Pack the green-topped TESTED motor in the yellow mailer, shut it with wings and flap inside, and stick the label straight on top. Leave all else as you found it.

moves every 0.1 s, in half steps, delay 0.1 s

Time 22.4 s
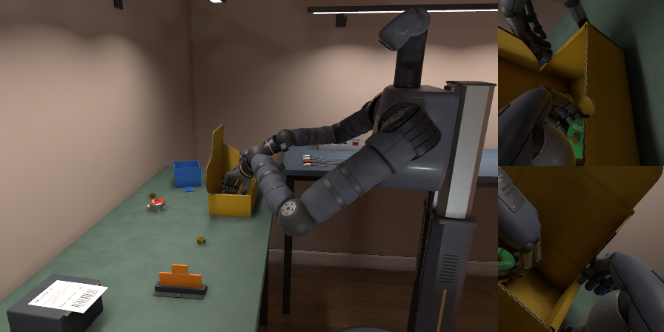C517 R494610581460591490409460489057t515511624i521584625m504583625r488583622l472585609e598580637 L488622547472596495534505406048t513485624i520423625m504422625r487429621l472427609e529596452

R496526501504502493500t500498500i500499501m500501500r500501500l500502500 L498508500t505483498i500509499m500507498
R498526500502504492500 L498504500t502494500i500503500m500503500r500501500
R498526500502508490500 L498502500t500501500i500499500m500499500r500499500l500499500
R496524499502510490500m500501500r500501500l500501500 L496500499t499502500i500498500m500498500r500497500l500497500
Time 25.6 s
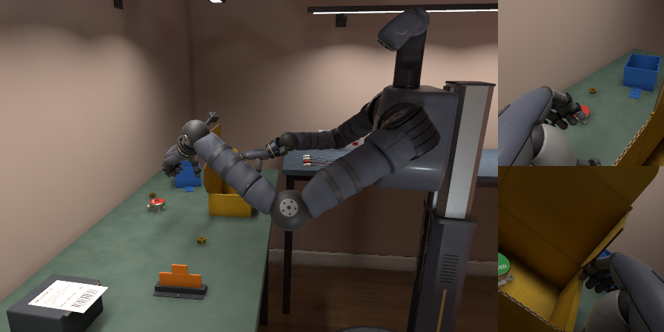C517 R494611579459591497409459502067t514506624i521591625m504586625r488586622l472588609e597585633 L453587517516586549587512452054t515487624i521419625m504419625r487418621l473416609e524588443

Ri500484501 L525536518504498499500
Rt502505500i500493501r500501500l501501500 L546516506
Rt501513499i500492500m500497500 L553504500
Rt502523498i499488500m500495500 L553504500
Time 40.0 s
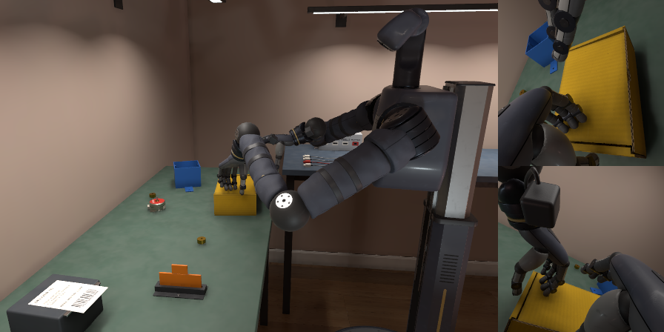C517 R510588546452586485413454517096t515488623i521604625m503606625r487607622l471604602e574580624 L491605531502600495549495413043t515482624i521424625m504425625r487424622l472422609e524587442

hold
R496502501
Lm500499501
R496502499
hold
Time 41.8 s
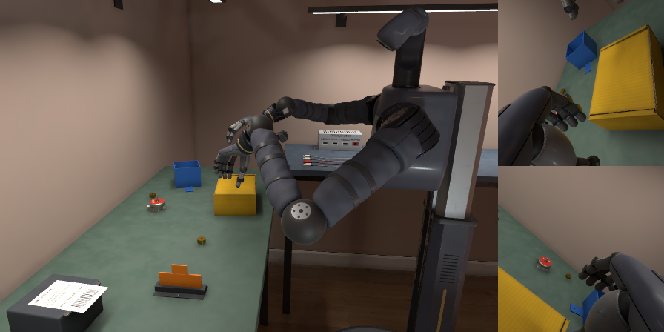C517 R491578572462591484410460482074t515502625i521591626m504591626r487589622l472592608e588560640 L487590511478597507552518416048t515485625i521422626m504422626r487421622l472419610e531585420

R430538500496476489500t500502500i500497500m500495500r500495500l500495500 L464484416519492533500i500501500e574488404
R442538501496480491500t500502500m500495501l500495500 L460488417519492531500t500499500m500501500r500501500l500501500
R459532507496488493500t500500499i500496499m500495500r500495500l500496500 L455492420518492529500r500501500
R477522509497494495500i500499500m500499500l500498500 L450496423518490527500t500497500i500502500m500501500r500501500l500502500
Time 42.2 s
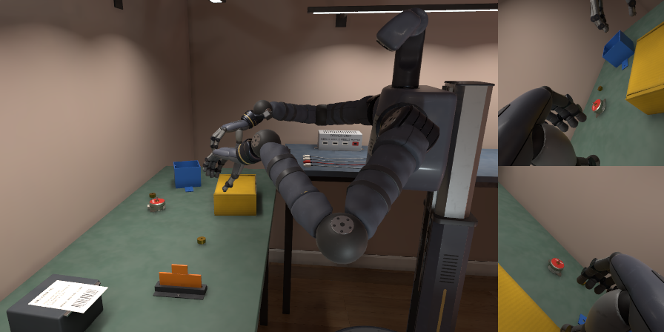C517 R477585573473593477412466467059t515511625i521585626m504584625r488584622l473585609e578560635 L478586494455587519549542424047t515484625i521423626m504423625r487422622l472420610e546583400

Rt501519498i500491500m500495499 L445502426519490525500t500499500i500501500r500501500
Rt500501500i500498500m500497500 L440506422520488521500t500497500i500503500m500501500r500501500
R500500500500500500500t500511499i500492500m500495500 L435510419520488519500t500499500i500501500r500501500
Rt499492501i500502500m500500501 L431514418521486517500m500501500r500501500
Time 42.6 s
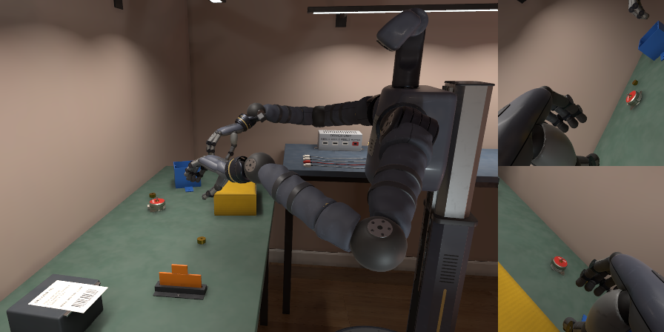C517 R474588574476594475412468465043t516522624i521578625m504580625r488581622l473583609e576561634 L466585477438574526545560434044t515482625i521424626m504423625r488423622l472422610e558580390

Rm500501500 L429518416520486513500m500501500r500501500
L432520414519486508500m500501500r500501500l500501500
L436518411518486504500i500501500m500501500r500501500
L445520409517486498500t500499500m500501500r500501500l500502500
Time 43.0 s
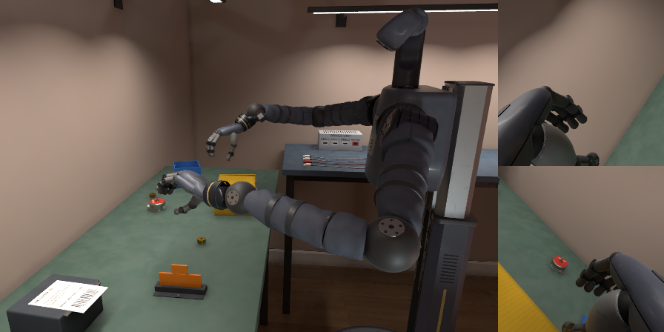C517 R474588574476594475412468465050t515515625i521580625m504580625r488581622l473583609e576561634 L451588459429564530545573449042t515481625i521425626m504425625r488424622l472422610e561578387

L454516407514486491500r500501500
L464512409513486489500i500501500m500501500r500501500
L474506410511488486500r500501500
L485504414512490484500t500499500m500501500r500501500l501501500
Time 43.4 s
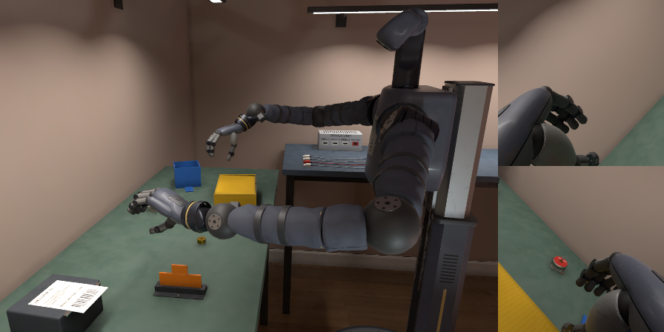C517 R474588574476594475412468465051t515514625i521580625m504581625r488581622l473583609e576561634 L440592440429564530553576462040t515481625i521426626m504426625r488425622l472424610e558567384

L492500420510490484500m500501500r500501500
L500502430508492483500t500498500i500501500m500501500r500501500
L504498431506494485500t500499500m500501500r500501500
L507496434506494485500t500499500i500501500m500501500r500501500l500501500
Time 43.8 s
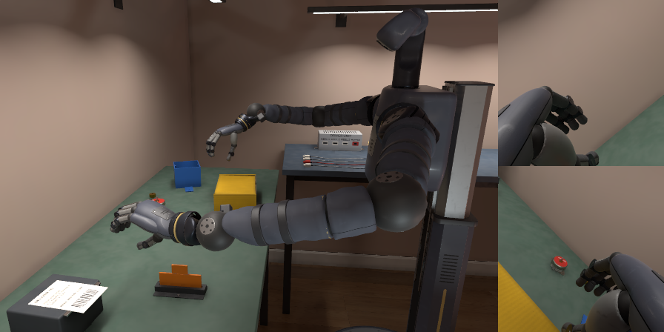C517 R474588574476594475412468465051t515514625i521580625m504581625r488581622l473583609e576561634 L438593423435570530564572472038t515480625i521427626m504427625r488426622l473424610e558556381

L511494437508494483500
L514492438508494483500t500499500i500501500m500501500r500501500l500501500
L517492436506494483500
L520490433506494483500t500498500i500501500m500501500r500501500l500501500
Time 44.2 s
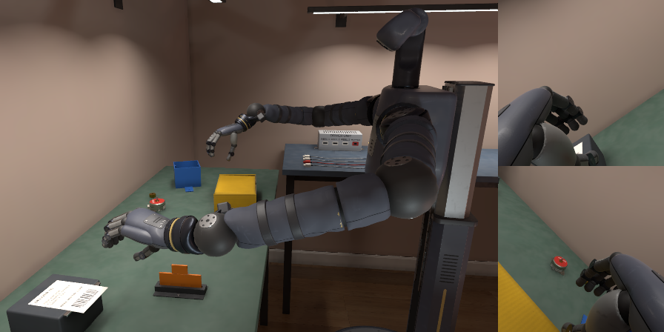C517 R474588574476594475412468465051t515514625i521580625m504581625r488581622l473583609e576561634 L441592409442575531572565478036t515479625i521428626m504428625r488427622l473425610e561550380

L523488429506496483500r500501500
L522488433506496483500
L518490447506496485500
L514494466502496490500
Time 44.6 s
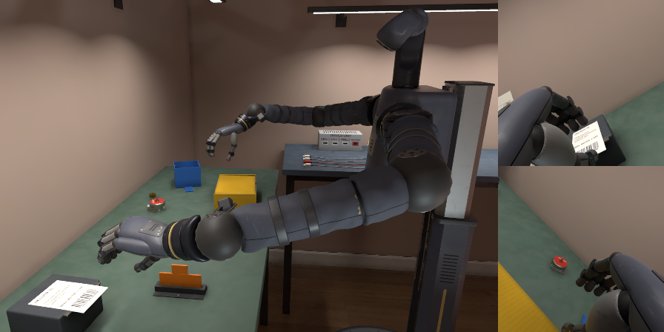C517 R474588574476594475412468465051t515514625i521580625m504581625r488581622l473583609e576561634 L445590394450581532581556483034t515477625i521429626m504429625r488428622l473426610e564547378

L507498487501498496500
hold
hold
hold
hold
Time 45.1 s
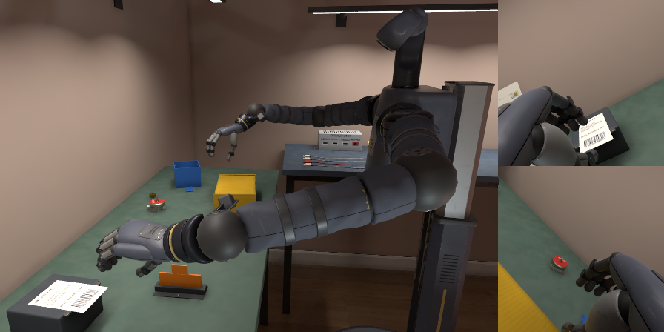C517 R474588574476594475412468465051t515514625i521580625m504581625r488581622l473583609e576561634 L447589390453582533583553485034t515477625i521429626m504429625r488428622l473426610e565546378

R502498499
R504498501
hold
R502500500
hold
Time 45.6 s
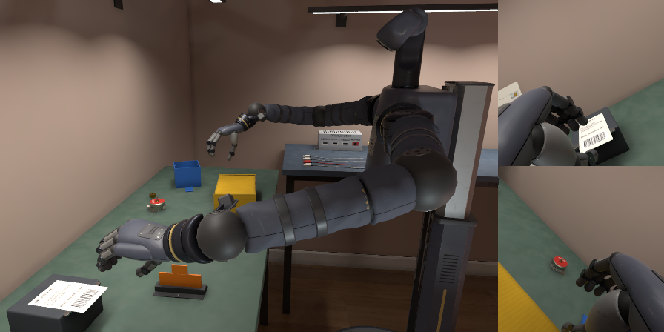C517 R474588574476594475412468465051t515514625i521580625m504581625r488581622l473583609e576561634 L447589390453582533583553485034t515477625i521429626m504429625r488428622l473426610e565546378

hold
L489522502502502509500
L479544501504502519500
L473558500504502526500
L472560498504502528500
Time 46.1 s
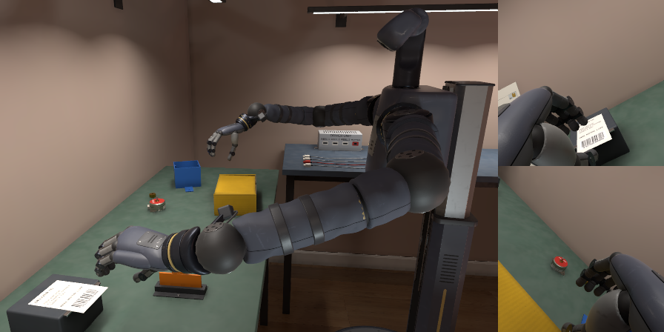C517 R475588574476594475412468465051t515514625i521580625m504581625r488581622l473583609e576561634 L445593390449579534580559485034t515477625i521429626m504429625r488428622l473426610e562548379

L472560498506500528500
L472558498506500528500
L467544501503500521500
L462524506t500499500i500502500m500501500r500501500l500502500
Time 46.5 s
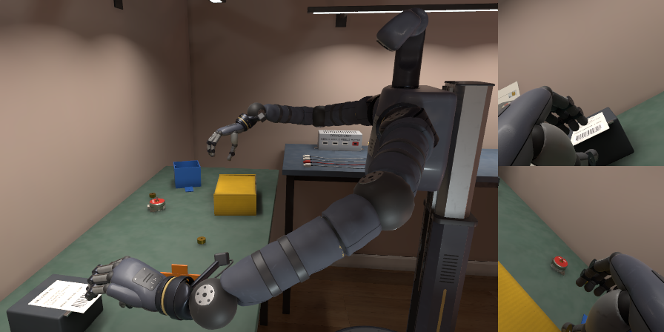C517 R474588574476594475412468465051t515514625i521580625m504581625r488581622l473583609e576561634 L438606390434565538566574487034t515477625i521429626m504429625r488428622l473426610e552559385

L461508509
L463500508t500498500i501503500m500502500r500502500l500501500
L470500505t500494500i501506500m500505500r500505500l500504500
R500500500 L476500505i500506500m500505500
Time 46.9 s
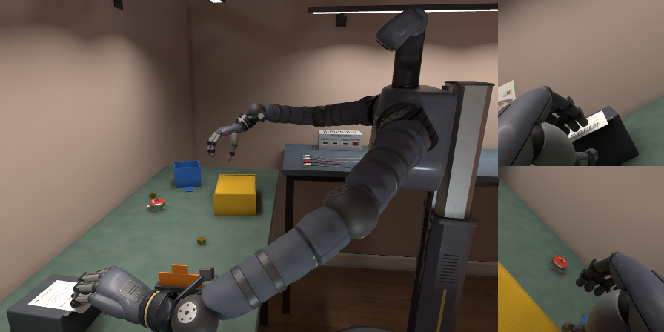C517 R474588574476594475412468465051t515514625i521580625m504581625r488581622l473583609e576561634 L430609391432562538563577487031t516476625i521431626m504430625r488429622l473428610e543566393

L485500503t499494500i500507500m500505500r500505500l500505500
L491496502t499495500i500507500m500505500r500505500l500505500
L496494499t500495500i500507500m500505500r500505500l500505500
L498492500t500495500i500507500m500505500r500505500l500506500
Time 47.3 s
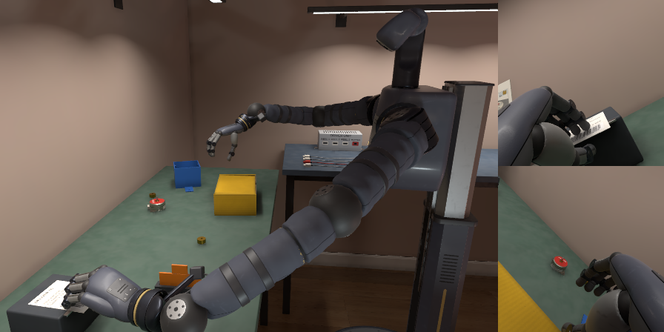C517 R474588574476594475412468465051t515514625i521580625m504581625r488581622l473583609e576561634 L426609392432562538563577487018t515470625i521438626m504436625r488435622l472433610e539568398

Lt500495500i500507500m500505500r500505500l500506500
L500498500t500494500i500507500m500505500r500505500l500506500
Lt500494500m500505500r500505500l500506500
Lt500499500i500502499m500503500r500505500l500506500
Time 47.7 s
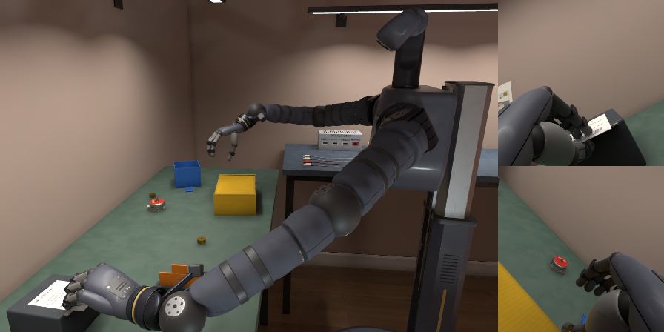C517 R474588574476594475412468465051t515514625i521580625m504581625r488581622l473583609e576561634 L426608392432562538563577488006t515464625i521446627m504442625r488442622l472440610e538567398

Lt501494498i499507498m500502499r500508500l500508500
Lt501487495i499510496m500503498r500502499
Lt502481492i499512495m500504497r500504498
Lt502484493r501506498
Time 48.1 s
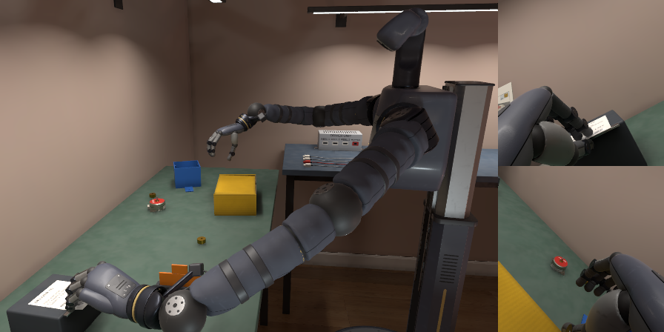C517 R474588574476594475412468465051t515514625i521580625m504581625r488581622l473583609e576561634 L426607392431562538563577488001t515461624i521448626m504444625r487445623l472448610e539567398

Lt502486494i498513495m500504498r501504498
Lt501486495r501505498
Lr501505498
Lr500504498l500501500
L502498500
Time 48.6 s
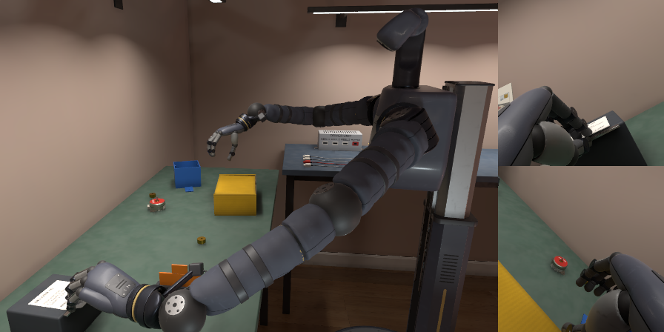C517 R475588574476594475412468465051t515514625i521580625m504581625r488581622l473583609e576561634 L426607392431562538562577488000t515459623i520448626m504445624r487445622l472450610e538567398

L502482500
L502468499
L505458497500500502500
L507450497502500509500t503488495i500513495r500500501
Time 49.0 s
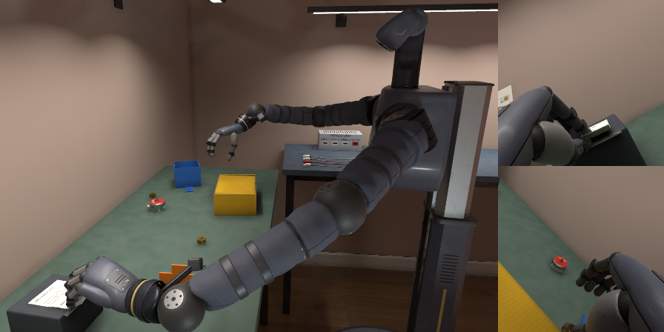C517 R474588574476594475412468465051t515514625i521580625m504581625r488581622l473583609e576561634 L426604392432562538563577487000t514458623i520448626m504446624r487448620l472451610e541564395

L504442501503500515500
L507434504511500515500
L514428509522502509500i499512495r500501500
L526430531527502506500
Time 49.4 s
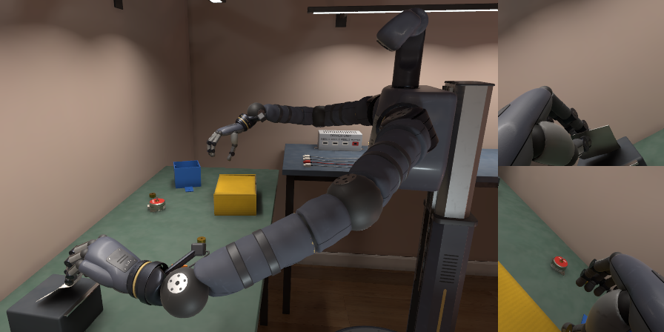C517 R474588574476594475412468465051t515514625i521580625m504581625r488581622l473583609e576561634 L427591392427555540556582490000t514458623i521449626m504445624r487448621l472451610e545560390

L534436555528502504500
L538448575524502503500
L540460585519500505500
L540470593516500504500r500501500
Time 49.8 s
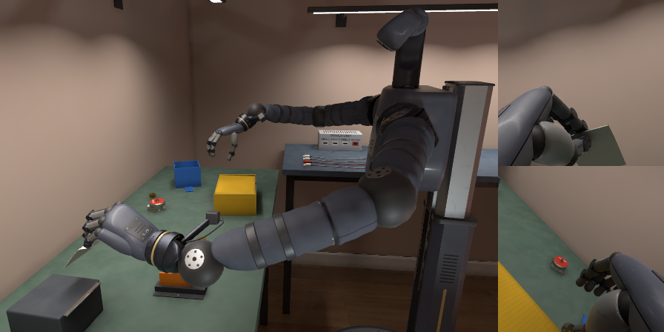C517 R474588574476594475412468465051t515514625i521580625m504581625r488581622l473583609e576561634 L434577403426544551553584506000t514458623i520449626m504445624r487449621l472451610e556555382

L540476593514500501500
L540480593512500501500
L540484593512500503500
L539486595510500502500t503488496r501501500
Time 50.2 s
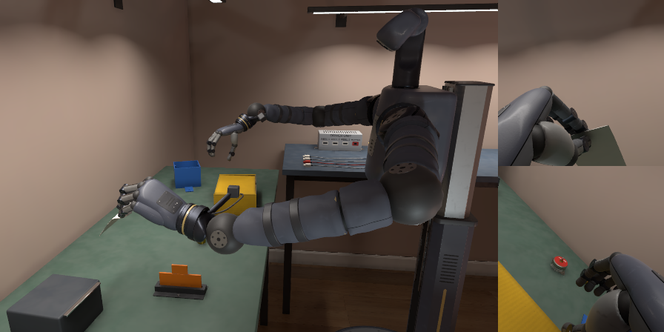C517 R474588574476594475412468465051t515514625i521580625m504581625r488581622l473583609e576561634 L442572422425537554552584515000t514458623i520449626m504445624r487450621l472451610e563552379

L539490597508500502500
L541492600508500502500e488506506
L540492602508500502500e482508508
L542494604508498502500
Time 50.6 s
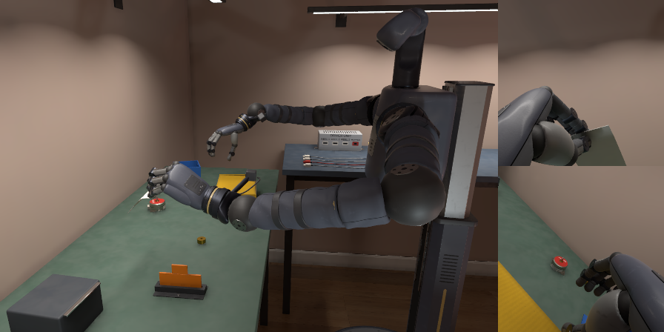C517 R474588574476594475412468465051t515514625i521580625m504581625r488581622l473583609e576561634 L451569443424532556551583521000t514458623i520449626m504445624r488451621l472451610e562553379

L543498608506498501500
L542500610504498501500
L542500610504498501500
L544502613506498501500
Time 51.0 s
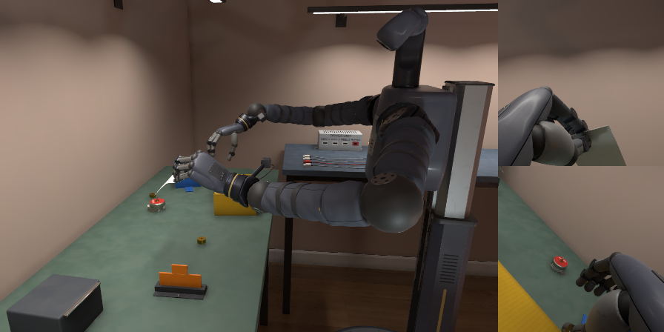C517 R474588574476594475412468465051t515514625i521580625m504581625r488581622l473583609e576561634 L460568466423529557550583526000t514458623i520449626m504445624r488451621l472451610e556559383

L545504615
L545504615502498500500e437556568
L545506615502496500500
L545508615502496500500
